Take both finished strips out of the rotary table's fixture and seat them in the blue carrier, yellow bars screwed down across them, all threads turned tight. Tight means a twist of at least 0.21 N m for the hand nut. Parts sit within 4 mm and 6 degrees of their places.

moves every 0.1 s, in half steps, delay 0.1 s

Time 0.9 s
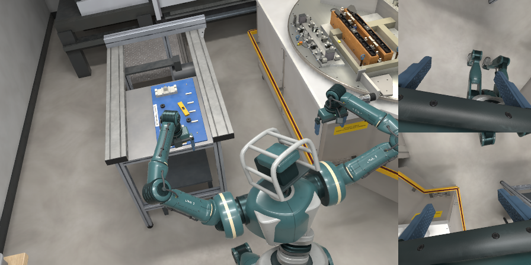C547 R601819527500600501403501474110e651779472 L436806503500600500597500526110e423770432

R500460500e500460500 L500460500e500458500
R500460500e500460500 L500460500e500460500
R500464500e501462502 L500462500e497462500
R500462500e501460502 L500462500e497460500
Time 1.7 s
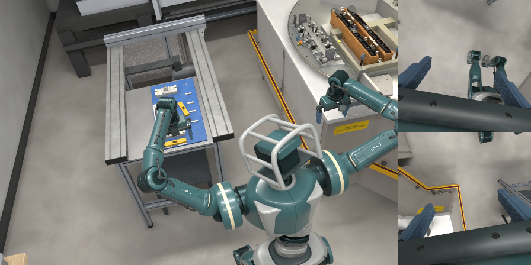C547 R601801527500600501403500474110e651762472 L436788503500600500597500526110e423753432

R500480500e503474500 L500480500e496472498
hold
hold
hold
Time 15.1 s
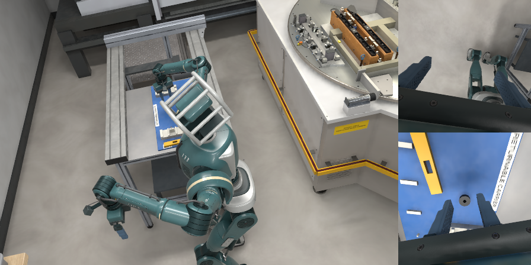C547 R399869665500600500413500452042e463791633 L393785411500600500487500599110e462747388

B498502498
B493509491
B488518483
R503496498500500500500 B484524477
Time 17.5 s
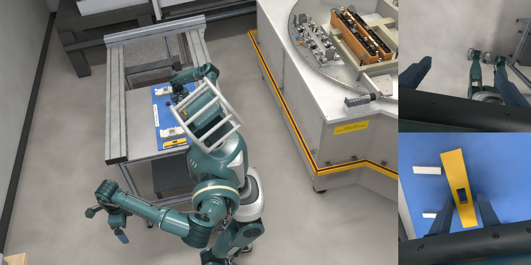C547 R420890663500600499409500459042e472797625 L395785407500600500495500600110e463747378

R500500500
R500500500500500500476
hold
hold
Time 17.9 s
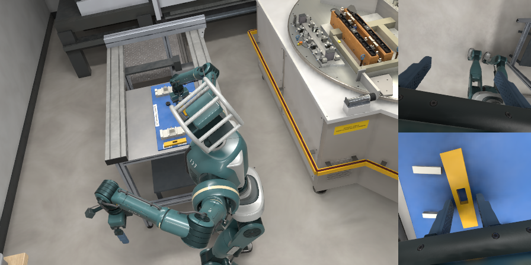C547 R420890663500600499409500459036e472797625 L395785407500600500495500600110e463747378

hold
hold
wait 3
R499486498
R500474500500502500500
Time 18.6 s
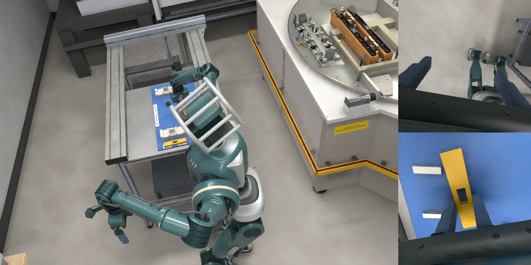C547 R420890663500600499409500459027e472797625 L395785407500600500495500600110e463747378

R504470502500514500500
R510480503500526500500
R512506506503534500500
R513528507503536500500
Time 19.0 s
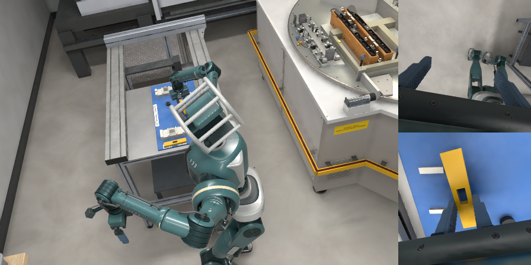C547 R421885663500600500405500468027e475795624 L395785407500600500495500600110e463747378

R506530505500522500500
R502518503500508500500
hold
hold
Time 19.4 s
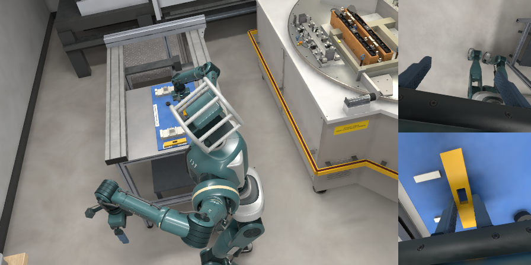C547 R422890664500600500401500484027e473796625 L395785407500600500495500600110e463747378

R500502500
hold
R500502500500500500512
hold
hold
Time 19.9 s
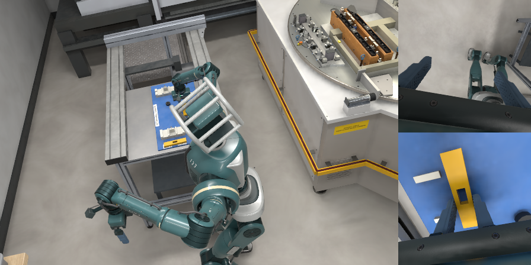C547 R423890664500600500401500484034e473796625 L395785407500600500495500600110e463747378

hold
R500498500
R500488500
R500476497
R497460490500506500503e525490496
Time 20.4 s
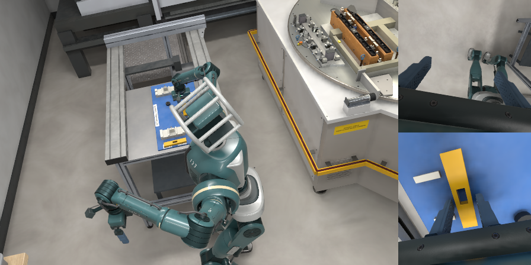C547 R423889664500600500401500484039e474795625 L395785407500600500495500600110e463747378

R493450475500514500500e534488494
R487456447500532500500
R480470419502550499500
R474480398502562499500
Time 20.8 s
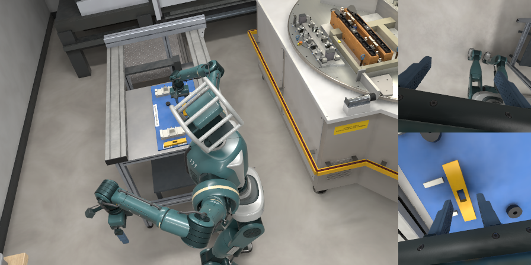C547 R421880658500600500400500496042e480792624 L395785407500600500495500600110e463747378

R471484388500568500500
R470486384500570500500
R469486385500570500500e496500501
R469488385500570500500e492510503
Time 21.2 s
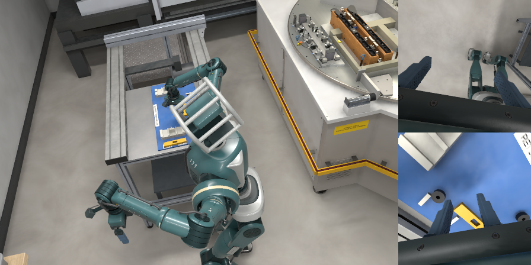C547 R416876635500600501409499542042e482788623 L395785407500600500495500600110e463747378

R468488383500572500500
R469486382500572500500
R470486386500570500500
R473494397500562500500
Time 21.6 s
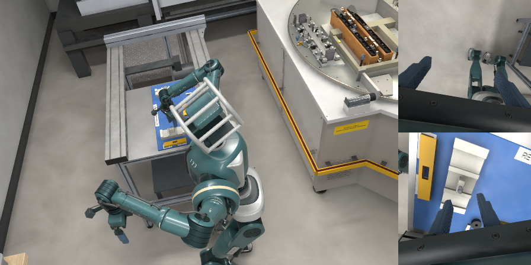C547 R409873610500600501441499581042e478791624 L395785407500600500495500600110e463747379

R477502414500554500500
R484508444500536500500
R492510471500518500500
R499508488500508500500
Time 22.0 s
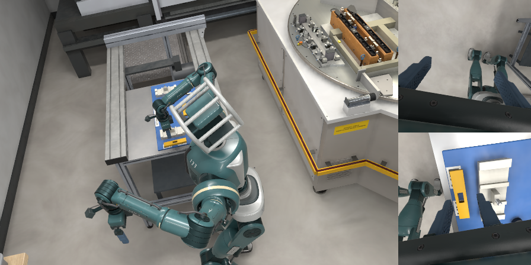C547 R405873592500600501475499597042e469796625 L395785407500600500495500600110e463747379

hold
hold
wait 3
R498500501
hold
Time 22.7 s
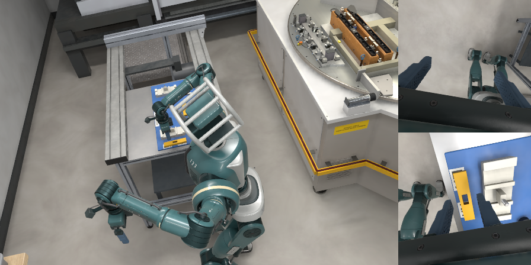C547 R405874591500600501479500598042e468797625 L395785407500600500495500600110e463747379

R498500501
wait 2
R514514502
R530530502500502500500
R542546502500504500500
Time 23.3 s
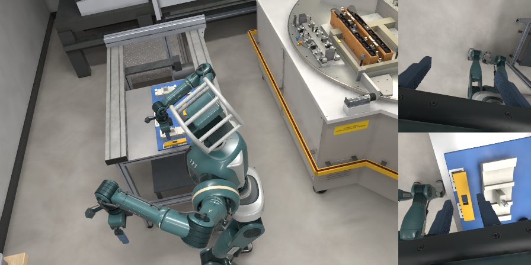C547 R406875591500600500479500598042e468796625 L395785407500600500495500600110e463747379

R545556503500504500500
R532552503
R514542502
R503528500
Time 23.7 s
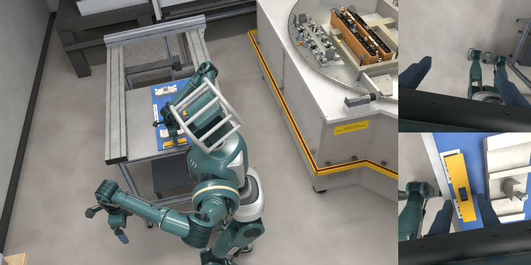C547 R414885591500600500481500598042e471794625 L395785407500600500495500600110e463747379

R501518502
R501508502
hold
hold
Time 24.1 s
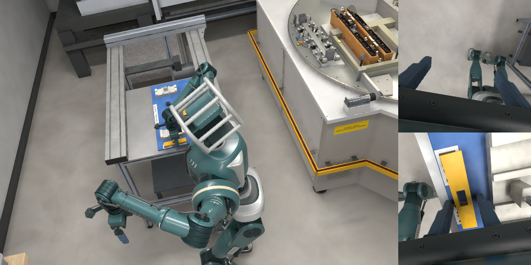C547 R414889592500600500481500598042e469795625 L395785407500600500495500600110e463747379

R499500498500502500476
hold
R500500500
hold
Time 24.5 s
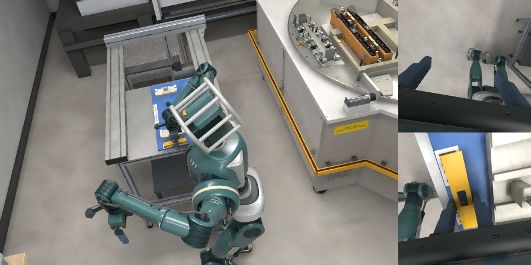C547 R414889591500600500482500598028e469796625 L395785407500600500495500600110e463747379

hold
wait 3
R500488500
R500472500
R500450500
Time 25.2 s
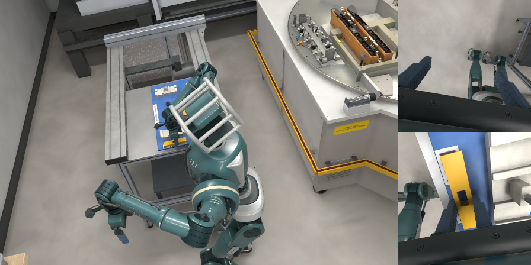C547 R414888591500600500482500598027e469795625 L395785407500600500495500600110e463747379

R499432498498500501500e532484495
R499422498498498501500e536486495
R496422501500494500500
R481442512499480498500
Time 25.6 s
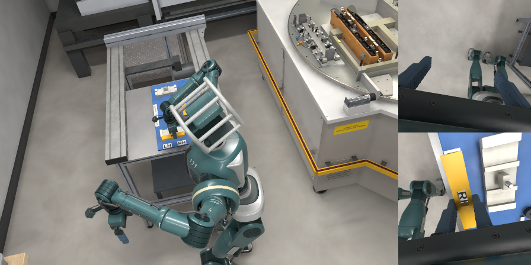C547 R414873592499600500481500598027e476792624 L395785407500600500495500600110e463747378

R461466528499462498500
R434496549499436498500
R415520563498416501500
R406532568498406501500
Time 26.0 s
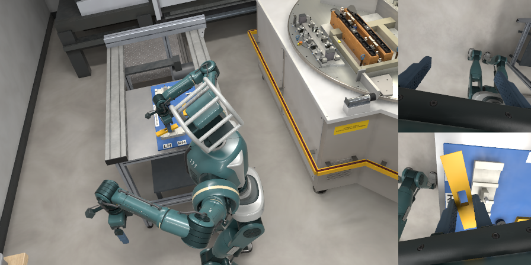C547 R404868599501600500448501585027e473793624 L395785407500600500495500600110e463747378

R403534570500404503500
R403534570501402502500
R406536571501404502500
R413540565500412500500
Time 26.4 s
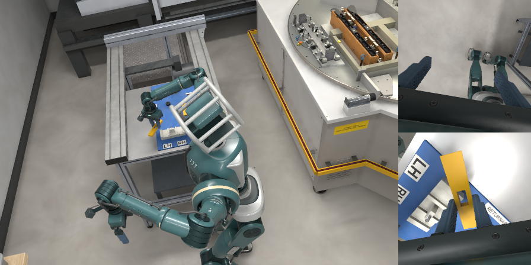C547 R383875614500600500405500532027e458802625 L395785407500600500495500600110e463747378

R426544555500424500500
R451548535501450502500
R475550520502474503500
R492544509501490502500
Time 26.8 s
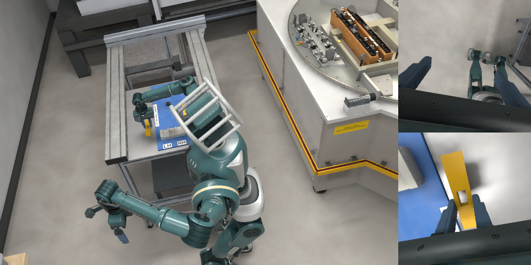C547 R370885623500600500401500486027e444811621 L395785407500600500495500600110e463747378

R497534502
R500524500e493500498
R500516500
hold
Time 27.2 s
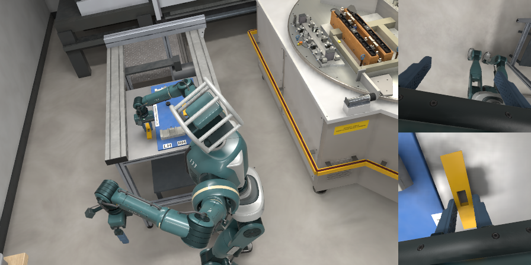C547 R369891624500600500401500484027e441814619 L395785407500600500495500600110e463747378

hold
hold
R500500500500500500512
hold
hold
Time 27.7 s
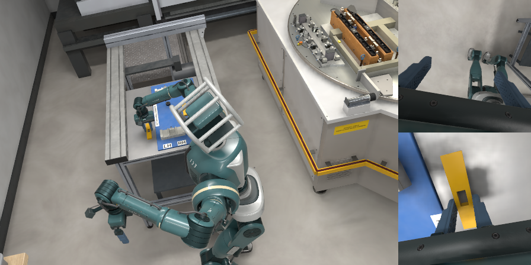C547 R369892624500600500401500484028e441814619 L395785407500600500495500600110e463747378

hold
R500498500
R500490500
R501476502500504500500
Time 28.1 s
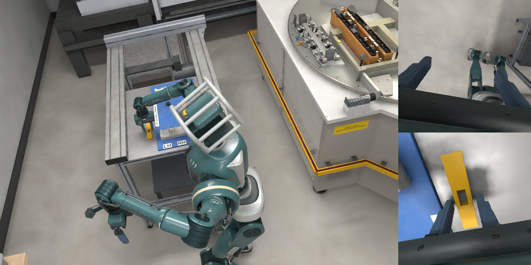C547 R369892624500600500401500484039e441814619 L395785407500600500495500600110e463747378

R504454512496516501500
R506434524493532501503
R509418541488554501500
R513408556484574502500
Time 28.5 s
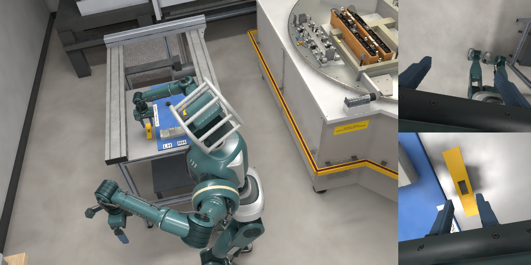C547 R370883626499600497400499496042e443811621 L395785407500600500495500600110e463747378

R513404563482584506500
R513404566483586508500
R513406566485584509500
R512404567486584511500
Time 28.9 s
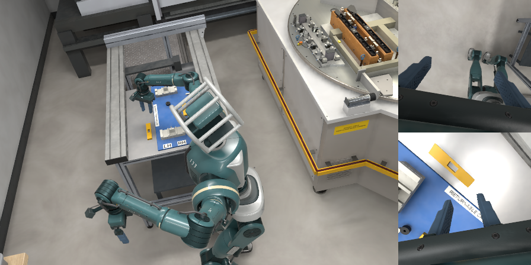C547 R372863639491599488414498551042e449805623 L395785407500600500495500600110e463747378

R511404570488586514500
R511404573491586515500
R512406574494586515500
R510406575495586516500
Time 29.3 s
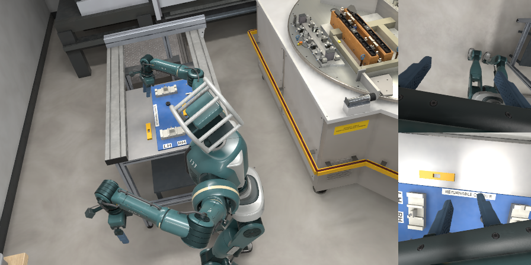C547 R375842654473596490461499592042e454801624 L395785407500600500495500600110e463747378

R512406577499586518500
R513408579503586518500
R513410576507584515500
R514414570505578514500
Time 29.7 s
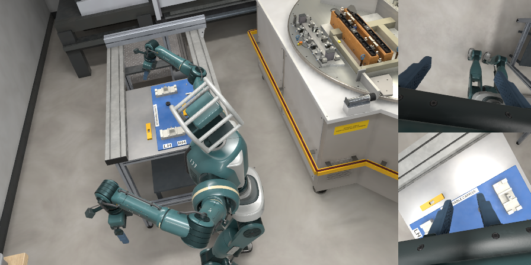C547 R377822671460591510523500597042e456799624 L395785407500600500495500600110e463747378

R512434554506560511500
R507458535505538506500
R502480519504518502500
R499494506503506500500
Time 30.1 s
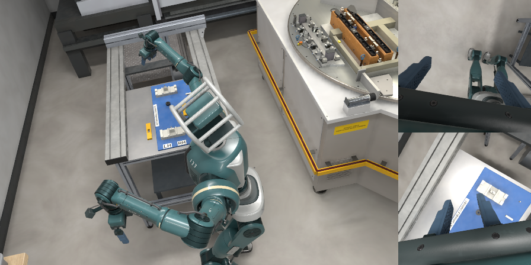C547 R380807683460587530563501578042e450798623 L395785407500600500495500600110e463747378

hold
hold
hold
hold
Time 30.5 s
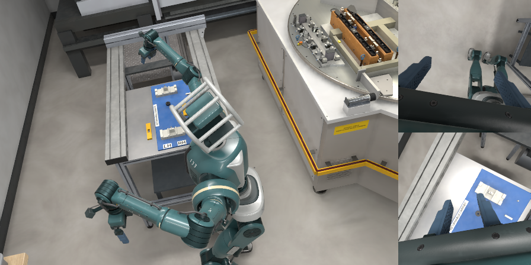C547 R380806683461586532565501576042e449798623 L395785407500600500495500600110e463747378

hold
R497500500
hold
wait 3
B496499498
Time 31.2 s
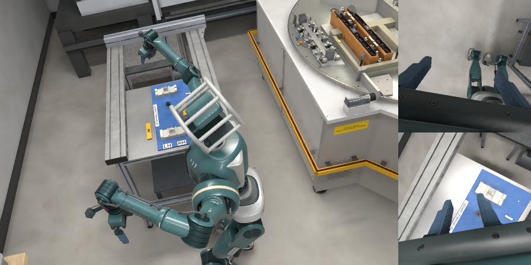C547 R379806683461586532565501576042e449798623 L395785407500600500495500600110e463747378

B488498494
R503500500 B479497489
B470497484
B463496480
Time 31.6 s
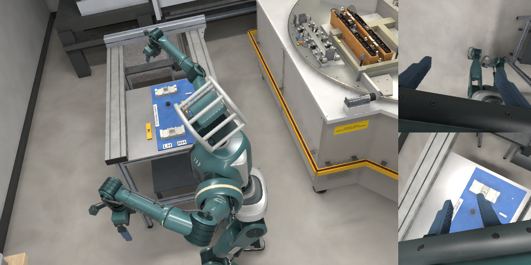C547 R389806687462586533566500575042e456798624 L399785410501600500497500600110e465747380

B455496476
B449495473
B443494470
B438494467
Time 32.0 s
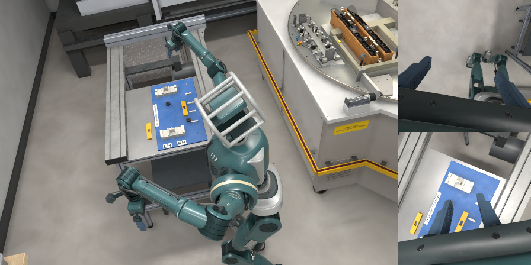C547 R424806696464586536572501570042e483798628 L413785419501600500504500600110e476747384

B434494464
B431494463
B429493462
B428493462
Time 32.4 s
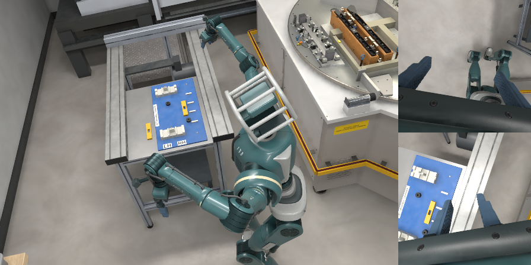C547 R474806704468586539579501562042e525798631 L434785430501600500515500599110e492747389

B429493462
B430494462
B432494463
B435494465
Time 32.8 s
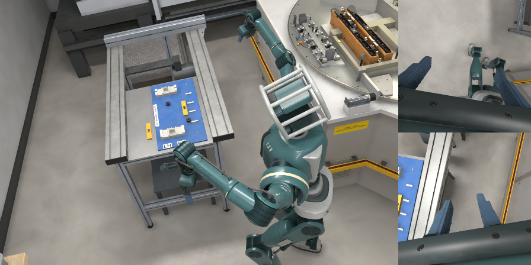C547 R528806708473586543585501553042e570798629 L458785440500600500526500597110e511747392

B440494468
B446494471
B452495474
B459496478
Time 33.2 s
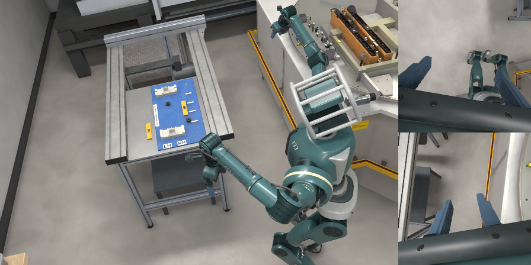C547 R573806706477586545590501545042e609798624 L478785446500600500535500594110e527747393

B466496482
B475497487
B483498491
B492499495
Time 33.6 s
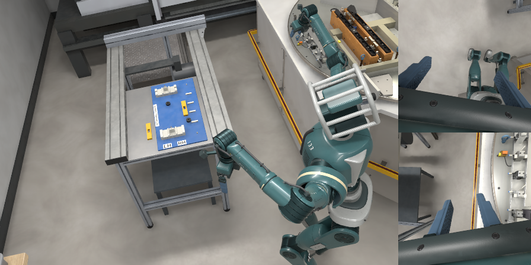C547 R597806703479586546592501540042e631798619 L489785448500600500539500592110e536747393

B496498497
B495494496
B489488492
B483482487
